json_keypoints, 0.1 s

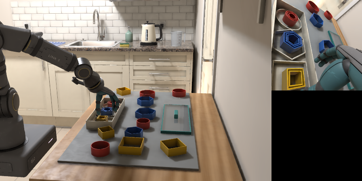R 403 158 72, -2 1 -100, 68 73 -1, 62, tips 12 2 105, 18 77 105, 4 77 105. Base. Camera 668 -943 487, -13 95 -28, 99 13 -1
{"arm": {"points": [405.6, 156.7, 192.0, 375.1, 127.8, 72.3, 431.4, 188.0, 71.8], "thumb": [12.5, 1.6, 104.7], "index": [18.0, 76.5, 105.4], "middle": [3.6, 76.6, 105.2]}, "base": [0.0, 0.0, 0.000]}

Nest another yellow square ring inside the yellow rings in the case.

{"arm": {"points": [415.4, 92.8, 191.1, 382.8, 67.1, 71.2, 446.7, 119.2, 71.0], "thumb": [12.6, 1.7, 104.7], "index": [17.9, 76.4, 105.4], "middle": [3.7, 76.6, 105.1]}}
